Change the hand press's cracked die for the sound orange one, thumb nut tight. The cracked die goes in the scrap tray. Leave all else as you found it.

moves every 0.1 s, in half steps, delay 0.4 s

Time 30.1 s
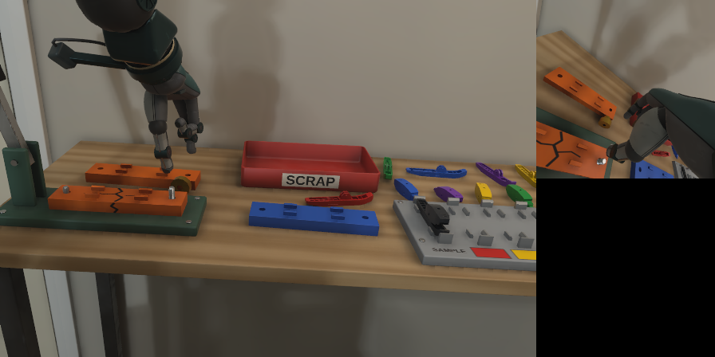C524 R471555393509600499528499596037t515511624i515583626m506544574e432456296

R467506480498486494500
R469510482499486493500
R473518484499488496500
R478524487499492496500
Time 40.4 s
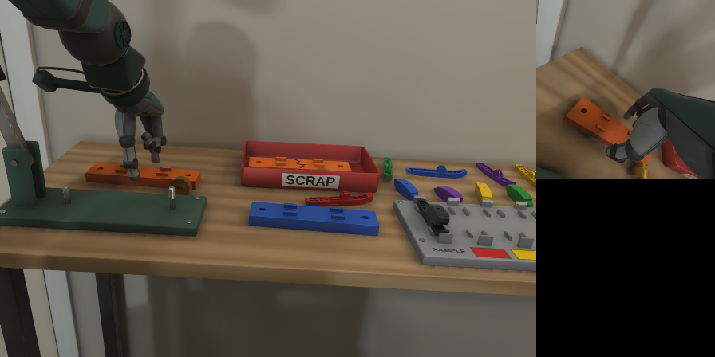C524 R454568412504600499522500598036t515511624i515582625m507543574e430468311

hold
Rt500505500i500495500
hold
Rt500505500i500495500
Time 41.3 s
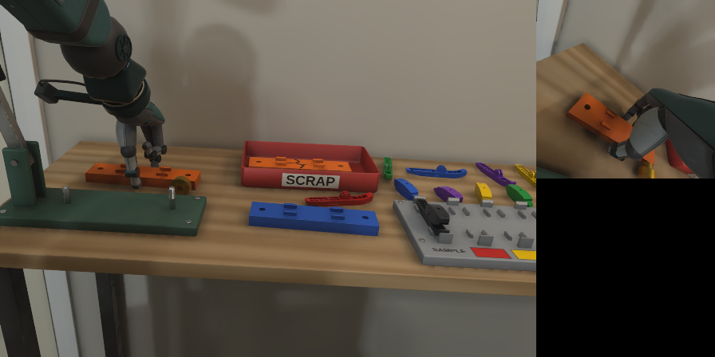C524 R455570412504600499522500598030t515515624i515578626m507543574e430469312

Rt501511498i502489497m500500498
Rt501518496i502481495m500500497
R500498500t501521496i502480495m500500497
R500492500t501521495i502480495m500500497
R500480500m500500497
R500464500499498498500i503480495m500500497
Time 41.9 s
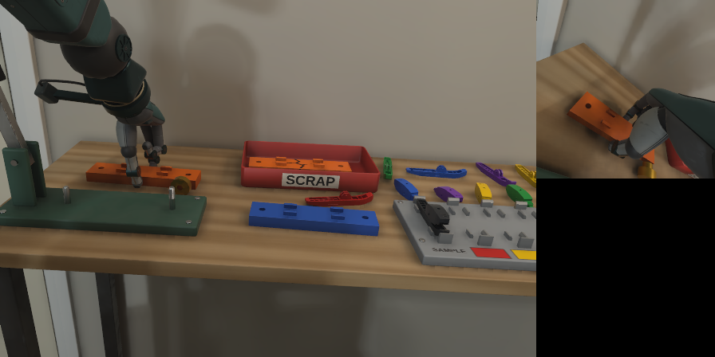C524 R455570412504600499522500598024t515519624i515572625m507544573e430469312

R502444499500496497500m500500497
R506418495500496497500
R523422475499500496500i502479494m500500497
R551452449499506496500
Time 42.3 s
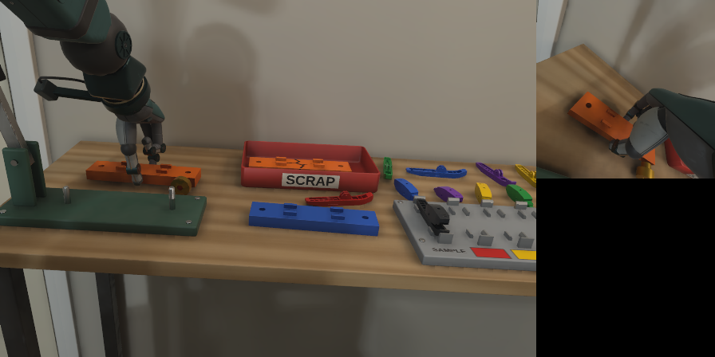C524 R455569412504600499522500598022t515520624i515571625m507544569e430469312

R554482422497508497500
R531496407497506497500m500501498
R492498407499498496500
R452500420499490496500
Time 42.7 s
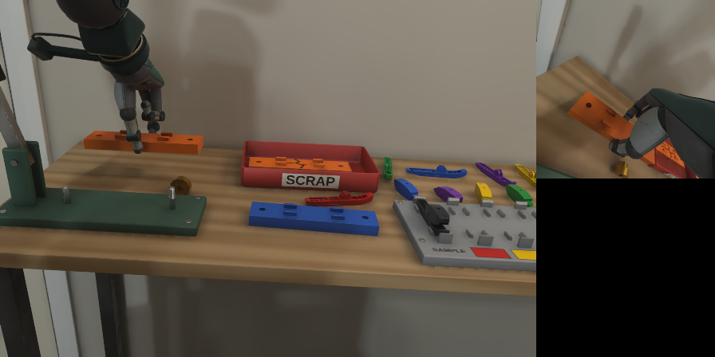C524 R457554410506600499520499598022t515520624i515572625m507544566e429463306

R441508443497488497500
R457522465499492498500
R479526484
hold
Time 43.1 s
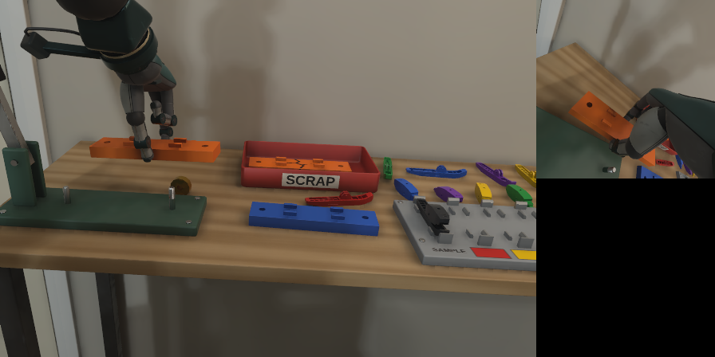C524 R463552392509600498523499597023t515520624i514572625m507545563e429454293

hold
hold
hold
R497506500497494497500
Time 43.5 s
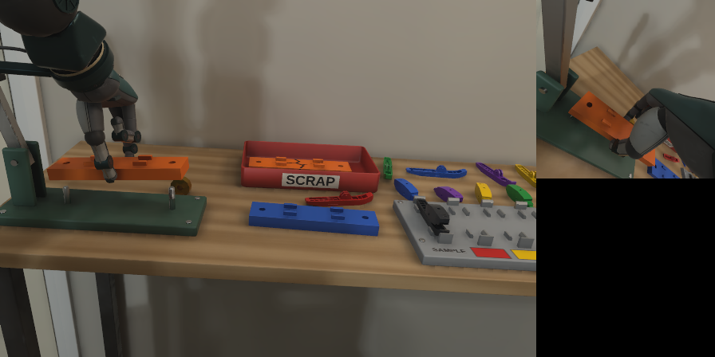C524 R454556383511599499517499599023t515520624i514572625m507545563e425451288

R496512498498490494500
R497512497
R499508498499498498500
R500506500
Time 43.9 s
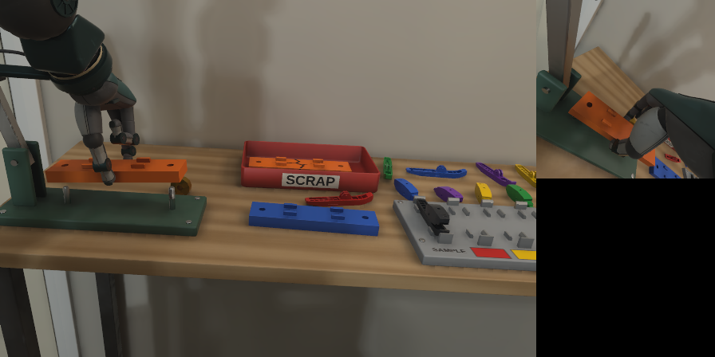C524 R454556383511599498517500599023t515520624i514572625m507545563e425451288

R500506500
R502504499
R504504499
R503504503
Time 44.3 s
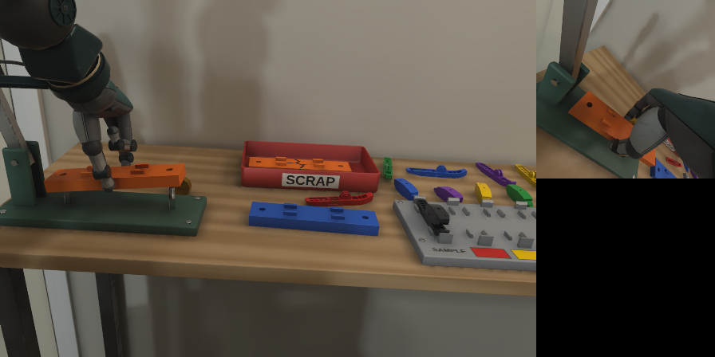C524 R453559383514599498512501599023t515520624i514572625m507545563e425451289

R498502504
R496500501
R496502498
R500502494
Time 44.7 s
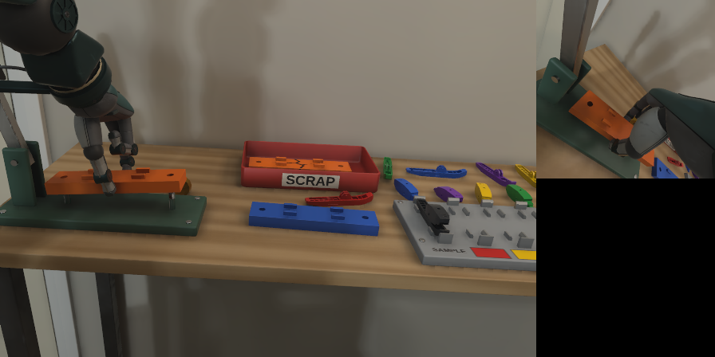C524 R453560383514599497513501599023t516520624i514571625m507545563e426452290

R502504493
R500504497
R501504502
hold
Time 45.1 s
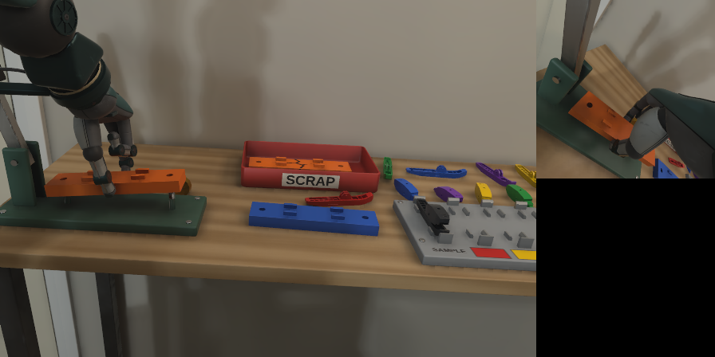C524 R453560383513599498512501599023t515520624i514571625m507545563e426452290

hold
hold
R501502502
R501506502
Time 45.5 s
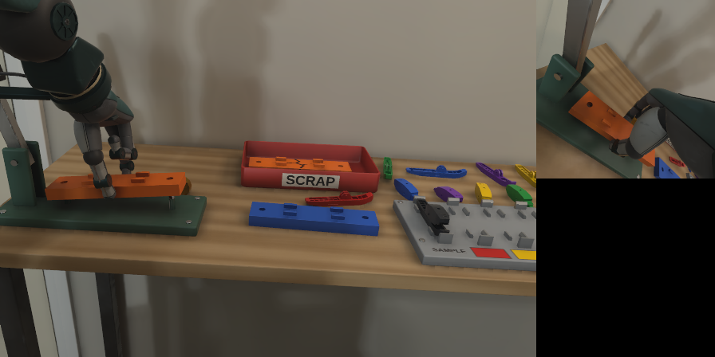C524 R453561383514599498513501599023t516520624i514571625m507545563e426452290

R500508500
R500508497
R500506500
R500506503
R501504504
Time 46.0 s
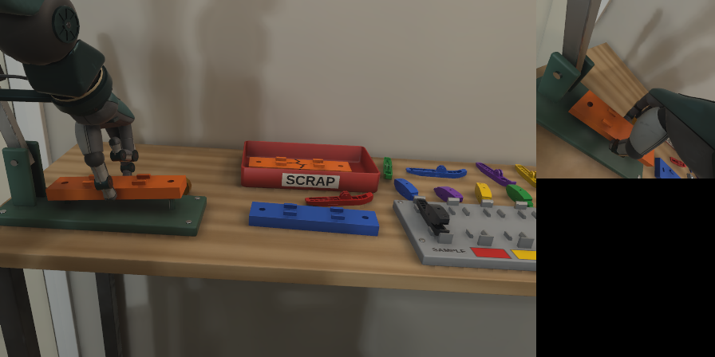C524 R453562383514599497513501599023t516520624i514571625m507545563e426452291

R501502504
R502502499
R500502494t500521495
R499502498
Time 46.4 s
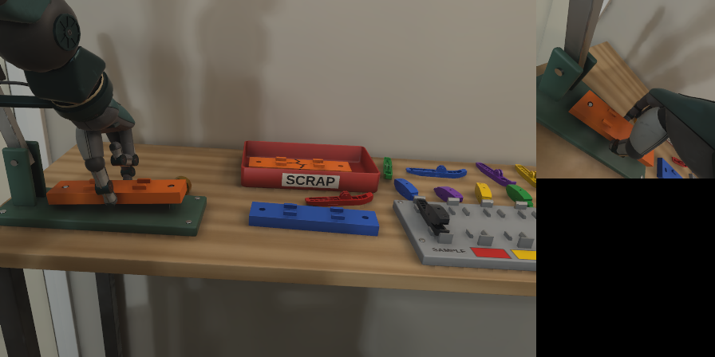C524 R453564383513599497513501599023t515519624i514571625m507545563e426453292

R498502504
R498502501
R498502494
R499504496
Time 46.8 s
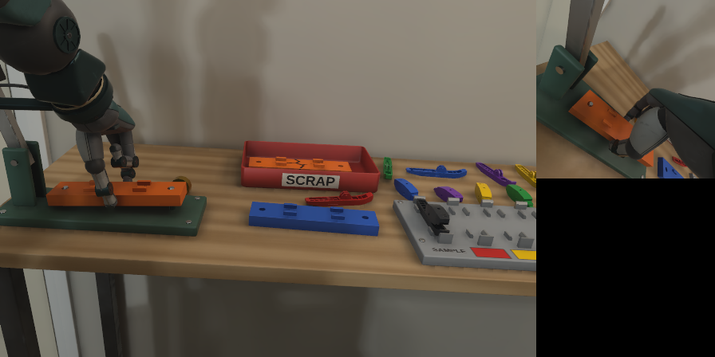C524 R453564383514599498513501599023t515519624i514571625m507545563e426453292

R500510500
R501512502
R500512500
R500506500
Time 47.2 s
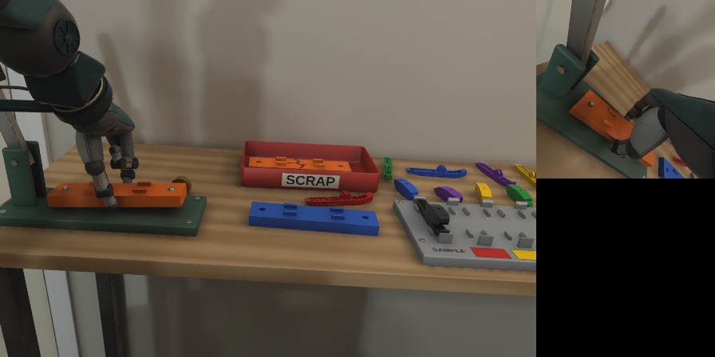C524 R453565383514599498513501599023t515520624i514571625m507545563e426453292

hold
R500504500
hold
Rt500516497i503485497
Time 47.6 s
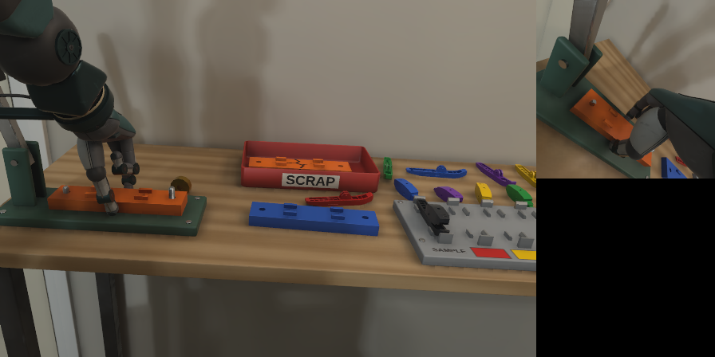C524 R453567383514599498513501599023t515520624i514571625m507545563e427454294

R500502500t500505499i501495499
Rt500499500i500501500
R500500500t500497500i500503500
R500494500t500496500i500505500
R500482500501502502500t500495500i500508500m500499505
R503466503501506504500t500497500i500506500m500498507
R513450512501510507500t500499500m500499507
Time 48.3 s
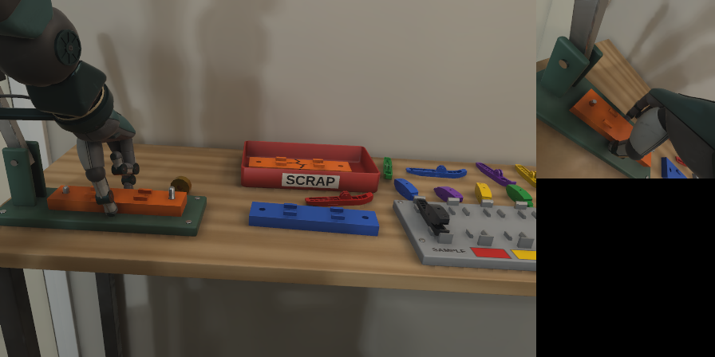C524 R453567383514599498513500599026t515517624i514572625m507545563e427454294

R526444528502516509500m500500506
R546462548503520510500
R560486564503522510500m499501503
R567500569502522509500
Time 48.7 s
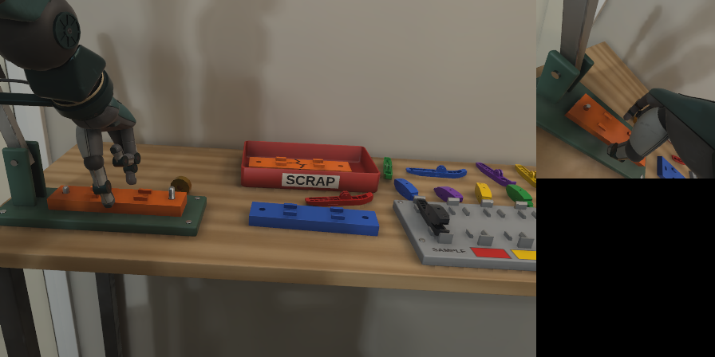C524 R454562383512599498516500599033t515513624i514580625m507543568e426453292

R560504561502518509500m500500501
R541514541502512506500
R522522523503506503500
R511514509
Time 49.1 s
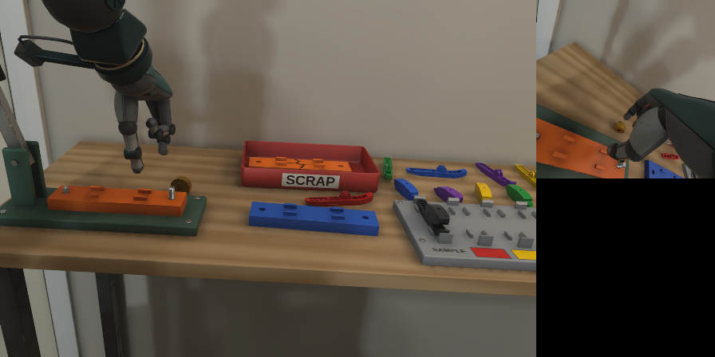C524 R464555395504600498530500595033t515513624i514580625m506544574e429455295

Ri501500500
hold
R499500498500500500500
R500500500
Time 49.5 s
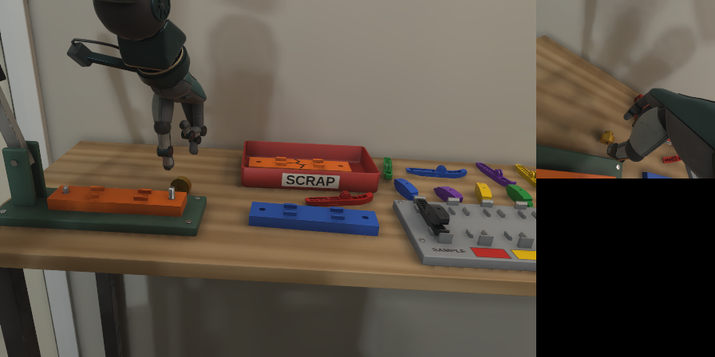C524 R471558403500600499538501593033t515513624i514580625m506543574e434462303

R507494502500502500500
R514496504
R512522505502502499500
R508550503
R503554500500502500500
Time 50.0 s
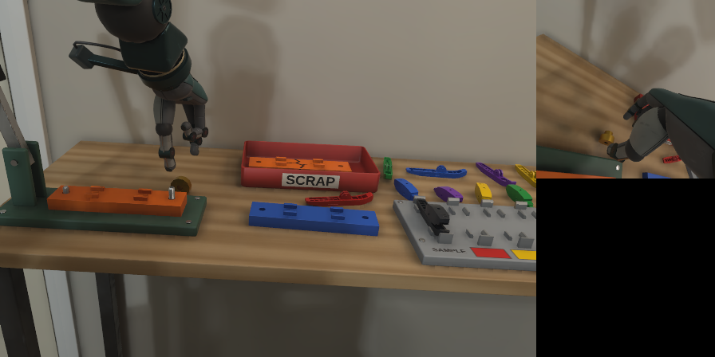C524 R471558403500600499538501593033t515513624i515580625m506543574e435462304

R500540500
R501522507
R503508513
R503496516500498500500
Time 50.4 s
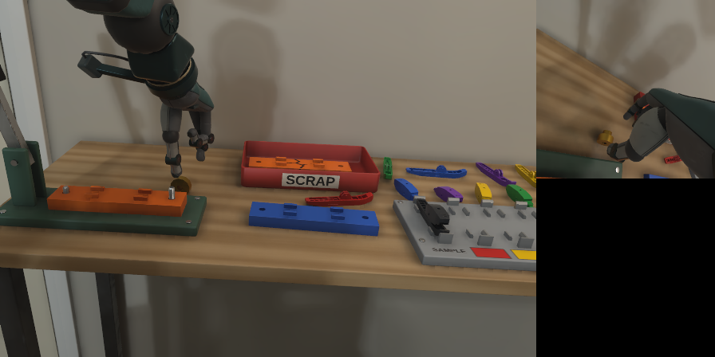C524 R473563404500600500539500592033t515513624i515580625m506543574e436465306

R501488517
R501488517
R503492519
R501494517
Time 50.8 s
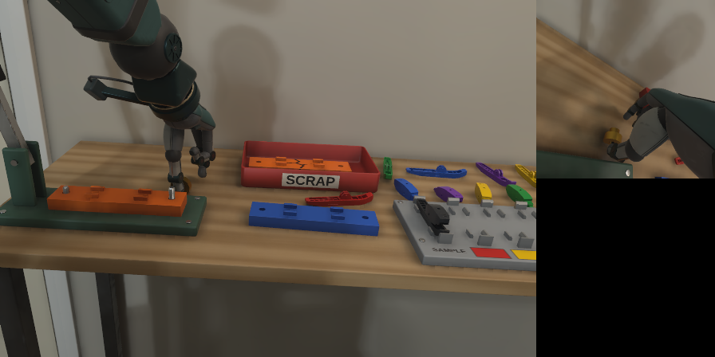C524 R474569405500600500539500592033t515513624i515580625m506543574e437468309

R503494516
R502496514
R502498514
R502500514
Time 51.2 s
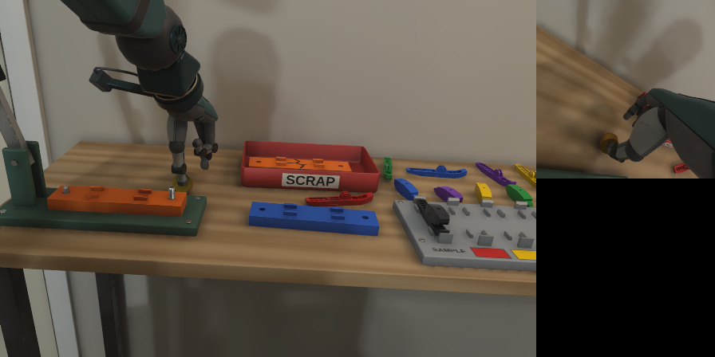C524 R474566409500600500538500592033t515513624i515580625m506543574e438470310

R502498514
R499488508500498500500
R497478500
R493472482
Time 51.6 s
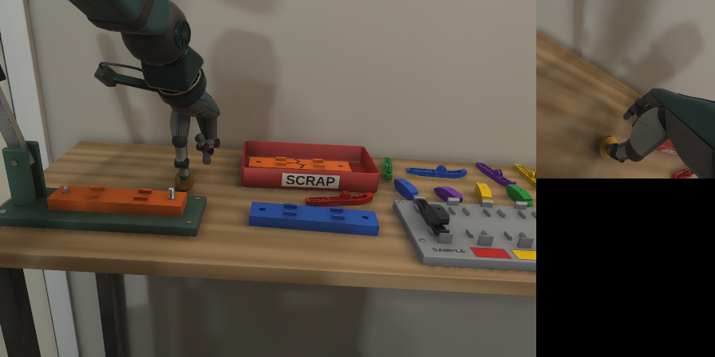C524 R475566412500600500538500592033t515513624i515580625m506543574e438471312

R487470469
R486478468
R488488474500500500500
R494498484
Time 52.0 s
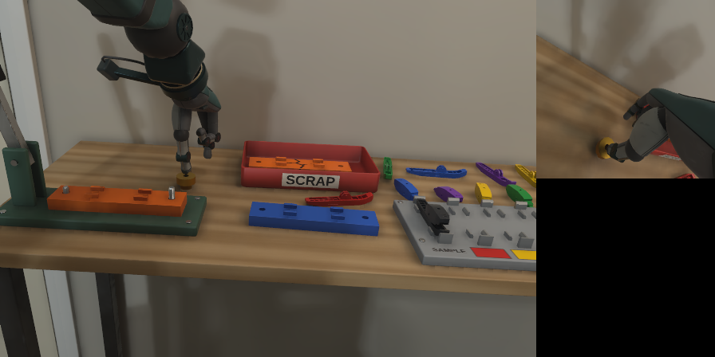C524 R475563414500600500538500593033t515513624i515580625m506543574e438472312

hold
hold
hold
R500520503t500505500i500495500
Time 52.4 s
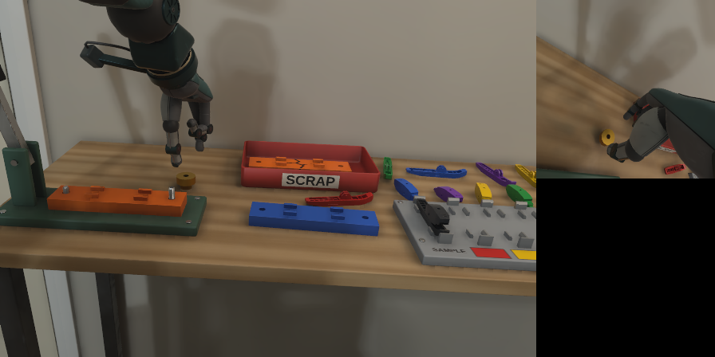C524 R472559407500600500538500593033t515513624i515580625m506543574e436465307

R500540506
R500550506t500505500
R500546503t500502500i500498500
R500532500t501508499i501492499m500500498
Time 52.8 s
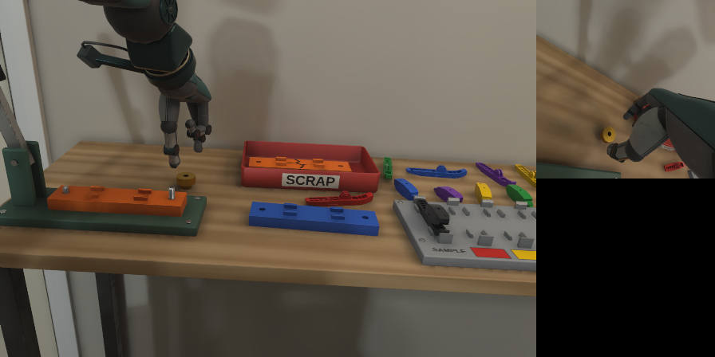C524 R472559407500600500538500593033t515513624i515580625m506543574e435465306

R500518500t500502500i500497500m499500500
Rt501510499i501491499m500500498
Rt499497501i499504501m500500501
hold
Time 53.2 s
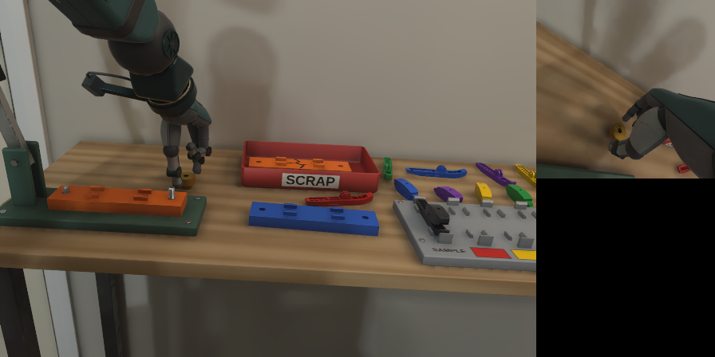C524 R472569408500600500538500593025t515519624i515575625m506543574e437469310

hold
Rt500505500i500495500
Ri500495500
Rt500506500i500495500
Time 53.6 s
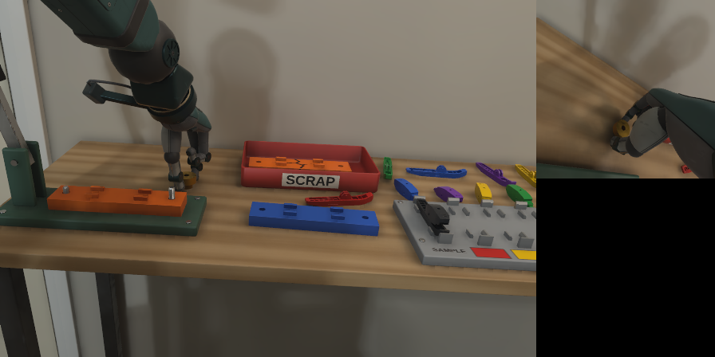C524 R472570408500600500538500593019t516523624i516571625m506543573e437470311

Rt500505500i500495500
Rt500504500i500495500
Rt500501500i500499500
Rt500505498i500494498m500500499
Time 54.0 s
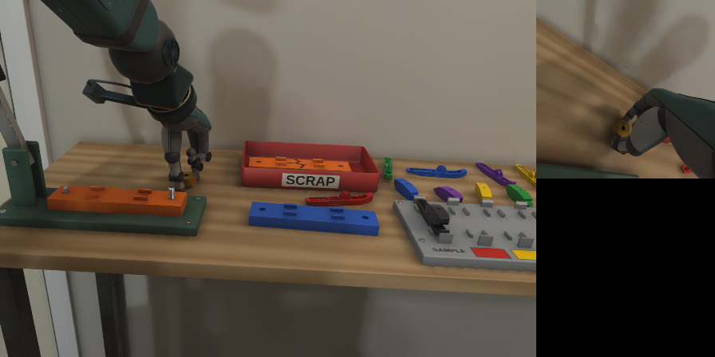C524 R472570408500600500538500593016t515525625i515570625m506543574e437470311

Rt500511497i501489497m500500497
Rt501514496i502487496
R500496500m500500497
R500490500502498499500i502487497m500500497
